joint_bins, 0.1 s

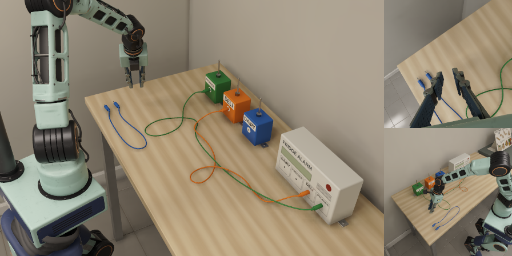R joints -60 27 -37 109 43 39 -61, 477 306 113, 18 28 -94, 85 -53 1, 27. Torso joints 337. Base. Camera -298 -935 1052, 51 60 -62, 77 -64 2

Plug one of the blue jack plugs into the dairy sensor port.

128 127 133 130 127 128 118 50 128 128 128 128
